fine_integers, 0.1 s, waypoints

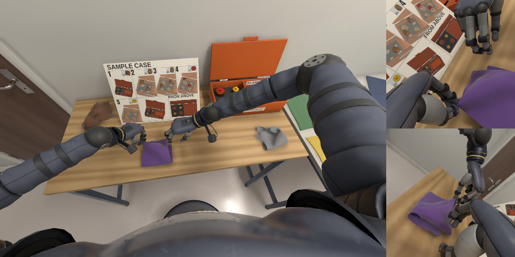R 444 20 920, 0 29 -96, 0 96 29, 36, tips 15 22 124, 24 73 125, 6 74 125, -10 40 66, -21 39 59. L 460 179 919, 0 0 -100, -84 55 0, 0, tips 15 -39 125, 24 -52 126, 7 -54 125, -10 -40 65, -22 -39 59. Base. Head -8 58. Camera 119 -9 1526, 52 -7 -85, -14 -99 0
44425,2016,92016,73,31043,4644,3616,1521,2187,12409,2399,7253,12520,624,7352,12479,-961,4039,6568,-2145,3875,5927,45956,17940,91858,-14942,27605,12,0,1509,-3869,12481,2398,-5213,12575,659,-5372,12511,-989,-4035,6457,-2172,-3882,5853,0,0,0,-1385,10132

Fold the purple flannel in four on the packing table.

45166,3411,91678,500,30968,4959,3442,1518,2376,12390,2350,7100,12521,625,7217,12480,-961,4043,6620,-2107,3914,5896,45931,17920,91770,-14940,27608,5,0,1514,-4019,12419,2396,-5030,12476,659,-5433,12564,-994,-4041,6401,-2150,-3880,5859,25,0,-2,-1385,10021
